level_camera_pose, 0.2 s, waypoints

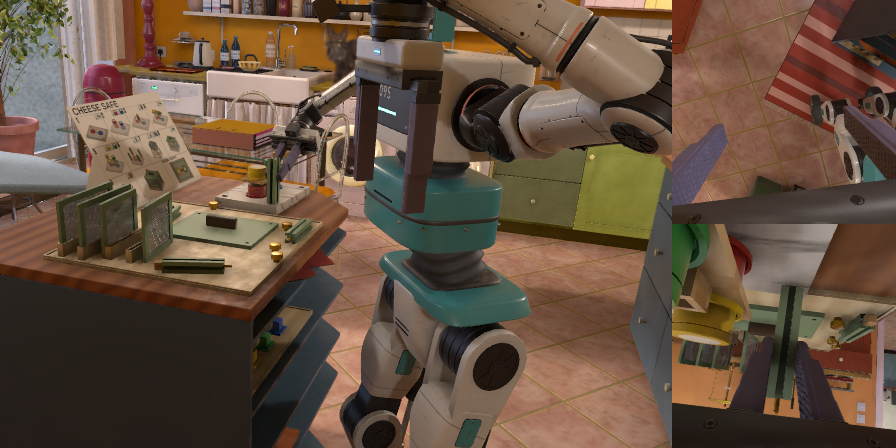R -136 393 1546, -30 50 -81, 94 0 -35, 24. L 69 185 706, 0 100 0, -35 0 94, 128. Base. Camera 1356, 2 32 95, 100 -5 0
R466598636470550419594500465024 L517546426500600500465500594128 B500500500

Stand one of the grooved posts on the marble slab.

R466600637470552420594500465015
